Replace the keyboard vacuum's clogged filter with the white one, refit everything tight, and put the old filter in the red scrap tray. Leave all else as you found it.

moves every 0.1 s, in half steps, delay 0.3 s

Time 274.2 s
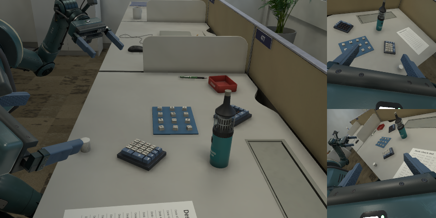C527 R457558354539535585578537449110e365558287 L458568485569551449441499420110e381599541

hold
B500501499
B500505496
B501509491
B501514487
B502518483
B502523479
B503527475
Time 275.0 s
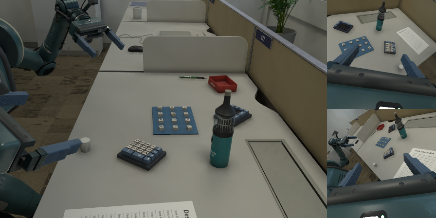C527 R456558354540535585577537448110e364558289 L459568486568551448440499420110e382599543

B503530472
B503532470
B503534468
B504536466
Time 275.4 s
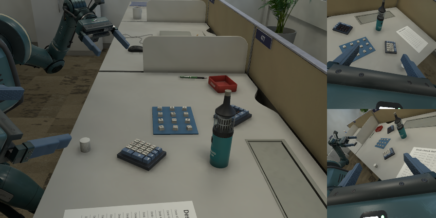C527 R452558359545535582574537443110e356558299 L462568490565551444435499424110e390599551

B504537465
B504538464
B504538464
B504537465
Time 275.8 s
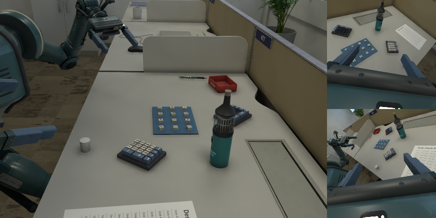C527 R445558366553535577568537437110e344558316 L468568495560551438428499431110e402599563

B504536466
B504535467
B504533470
B503530472
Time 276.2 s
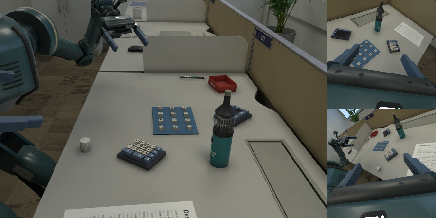C527 R439558375561535571561537430110e333558335 L476569501553551432421499439110e417599576

B502526475
B502522479
B502518483
B501514487
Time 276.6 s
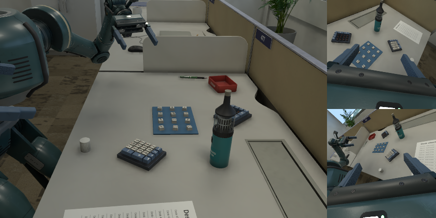C527 R435558383567535565554537424110e325558354 L483569505546551427416499446110e431599585

B501509491
B500505495
hold
hold
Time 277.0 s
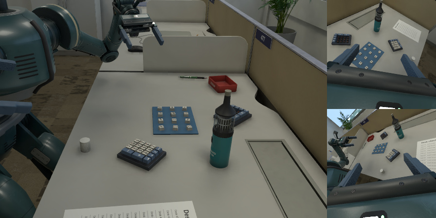C527 R432558388571535562550537422110e322558364 L487569507542551425413499451110e439599590

hold
hold
hold
R514506505499500498490
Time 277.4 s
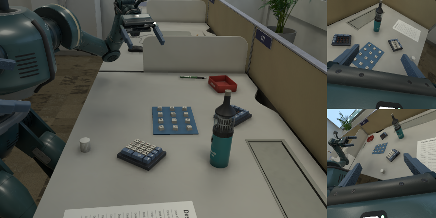C527 R432558388571535561549537421110e321558366 L487568507541551424413499451110e441599590

R531512508499498496500
R558524518497498495500
R581534524494498491500
R597542530493496489500
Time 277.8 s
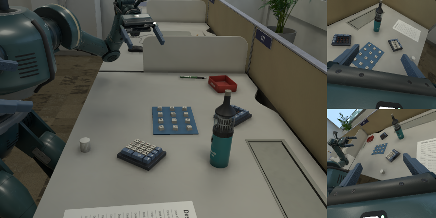C527 R433558388571535561549537421107e322558365 L487568507542551424413499451110e441599590

R606546532493496489500
R610548533493498489500
R610546533493498487500
R610546533493498487500
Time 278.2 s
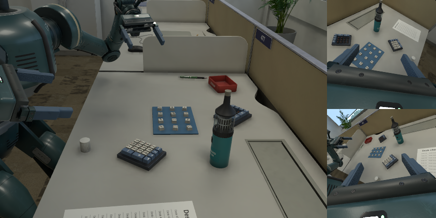C527 R451566394572532562554530422100e335558355 L487568507542551425413499451110e441599590

R612546532493498487500
R610546533493498487500
R610548533493498487500e615538498
R610548533493498487500e614534509
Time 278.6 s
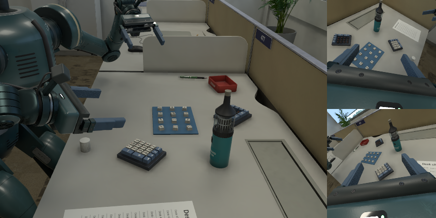C527 R475575401573529562558521422100e360562344 L487568507542551425413499451110e441599590

R612546532493498487500
R610546531493498487500
R608548531493498487500
R601556531493498489500
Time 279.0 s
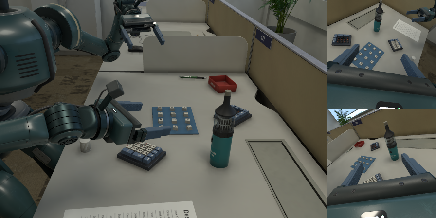C527 R498585408574525563562512422100e385571344 L487569507542551425413499451110e441599590

R593562531494500491500
R574570530496500493500
R554572525497500495500
R533560516
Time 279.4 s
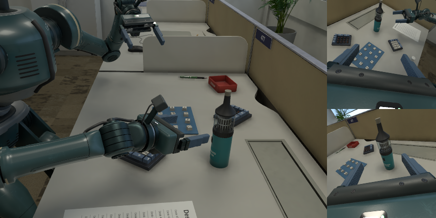C527 R520596415574522563564503423100e407582352 L487568507542551425413499451110e441599590

R519540509
R507520504
hold
hold
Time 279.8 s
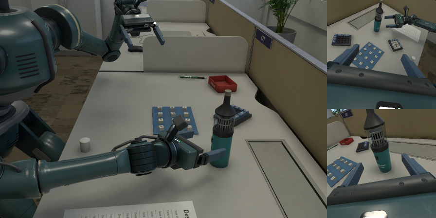C527 R530608420575521563564500424100e417594362 L487569507542551425413499451110e441599590

hold
R508504506
R516512514
R528522526
R538528533
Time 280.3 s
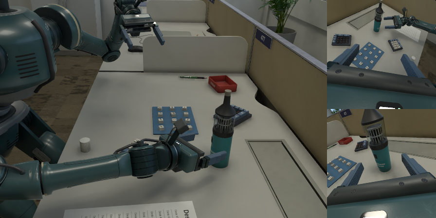C527 R531610420575521563564500423100e418596363 L487568507542551425413499451110e441599590

R543526538
R543520538500500500470
R538514533
R532510529
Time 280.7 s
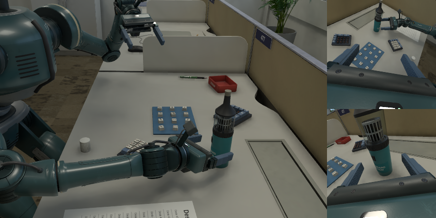C527 R538615426575521563564500423100e423598370 L487569507542551425413499451110e441599590

R527506522
R519504516
R510504508
hold
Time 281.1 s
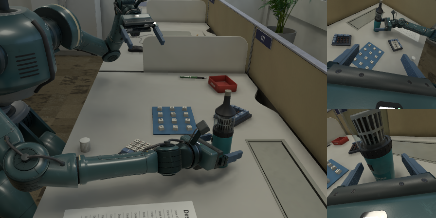C527 R546618433575521563564500423100e431600380 L487568507542551425413499451110e441599590

R500500500
hold
hold
hold
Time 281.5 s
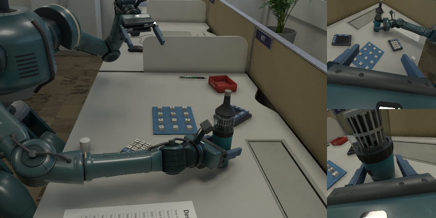C527 R548619435575521563564500423070e434600383 L487568507542551425413499451110e441599590

R500500500500500500460 L505500488511508493475
R500498500500500500460 L512500476523516484500
R502488499500500500460 L520498468533524477500e552444494
R502478499500500500460 L525498460540532473500e578458465
R487466514500492500460 L529498453546540469500e592466440
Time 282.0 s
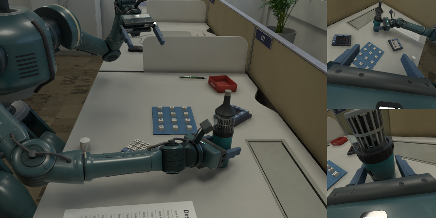C527 R548618435575521563564500423070e433600383 L488569506541552425412502453104e442597591

R463458539500478500490 L529498447549546466500e593466423
R437462566500464500490 L531496444549552466500
R419480586501454502490 L531496444550554470500
R411498594501448502500 L531496444549558473500e562440428
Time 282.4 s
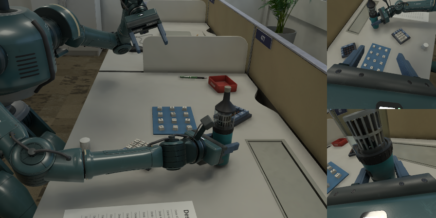C527 R547615436574521564566500425053e434598381 L493568498536565433407530479085e457588584

R412508590502448499500 L531496444547560475500e547424442
R433520567501460498500 L532496448546562477500e537418445
R464536536502480499500 L531496446542566480500e532418440
R487538512500492500500 L531496446541568483500e524414434
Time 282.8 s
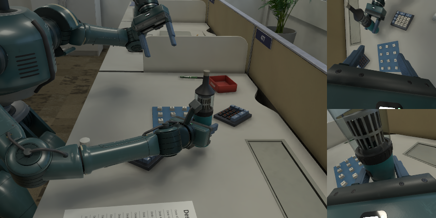C527 R534610450554522581583501444053e433598380 L499568488529578445415548523085e473578567

R496528501500498500500 L532494448538568488500e516416429
R500514500 L532494448537570490500e510422421
L533494446536572495500e503426410
L534496448532572498500e497432402
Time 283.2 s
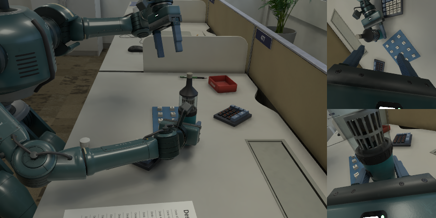C527 R522617461534521592594500465053e433602384 L507567475519592465451540577085e480560554

R500506500 L534494448532574502500e487438388
L531498452528570503500e481454383
L526508458522560505500e479474390
L519522470514542507500
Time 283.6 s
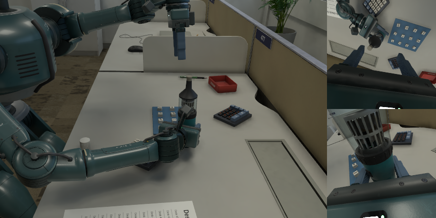C527 R522618461534521592594500465053e433603385 L513565464508598484499517599085e481543534

L510530483507522504500
L505528495502510501500
hold
hold
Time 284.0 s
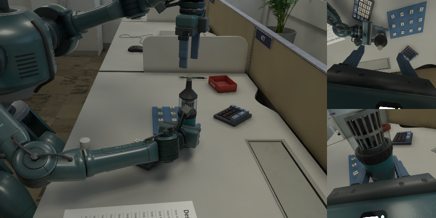C527 R522618461534521592594500465053e433603385 L519566455500600499541501591085e476537512

hold
R500504500 L502512499
R500502500 L502526499499498498500
L502548499
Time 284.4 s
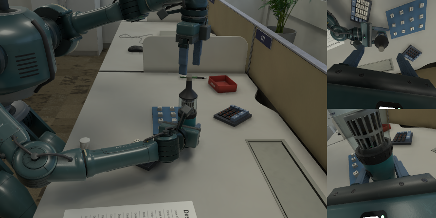C527 R522618461534521592594500465053e433603385 L519570454500600500545500589085e477539511

L500562500499500498484
L500568500
L500564500
L500558500
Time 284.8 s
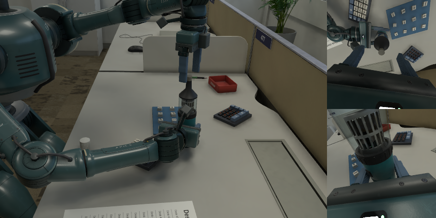C527 R522618461534521592594500465053e433603385 L519577454501600500544500590085e478542513

L500550500
L500538500
L501524502
L500512500
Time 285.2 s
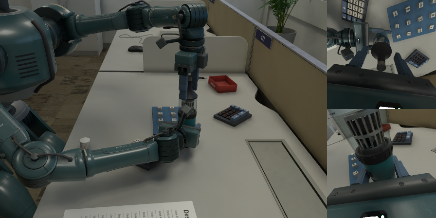C527 R522618461534521592594500465053e433603385 L520589454501600500544500590069e481549517

hold
hold
hold
L500500500500500500460
